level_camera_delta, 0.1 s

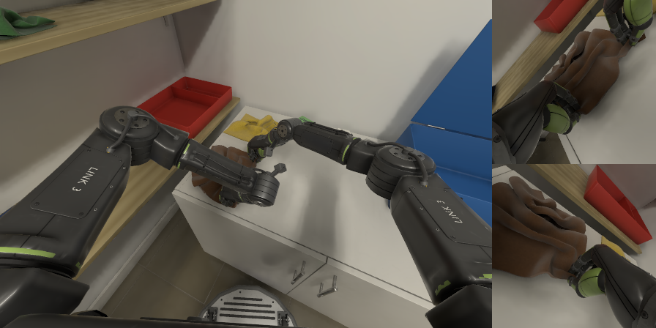R 43 557 509, 0 100 1, -83 0 56, 0, tips 15 44 122, 20 59 126, 4 56 124, -12 53 122, -27 55 110. L -27 558 326, 0 100 2, 73 2 -68, 0, tips 16 -44 121, 21 -60 125, 4 -58 124, -12 -55 121, -28 -56 109. Base. Head 3 49. Camera 574, 0 75 66, 100 0 0

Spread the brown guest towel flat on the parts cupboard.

R503500499499499499500t504527486i500480492m501492497r500499500l500500500 L500497499499500500499t503476487i498519493m501507497r500501500l500499500 B500500500 E500500
